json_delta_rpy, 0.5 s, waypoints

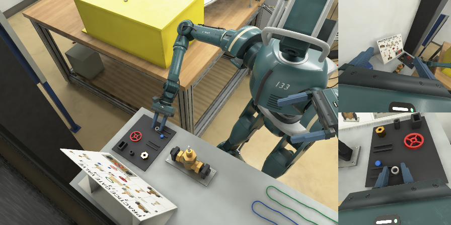R 500 -266 17, 67 40 -63, 51 -86 0, 33. L 297 224 497, 85 -46 -26, -48 -88 -3, 110. Base. Camera 716 440 1077, -23 -56 -79, -87 49 -10

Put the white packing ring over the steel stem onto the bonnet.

{"right": {"position": {"x": -0.9, "y": 2.1, "z": 5.8}, "grip": 0.10}, "base": {"forward": -0.1, "left": 0.0, "turn_left": 0.0}}
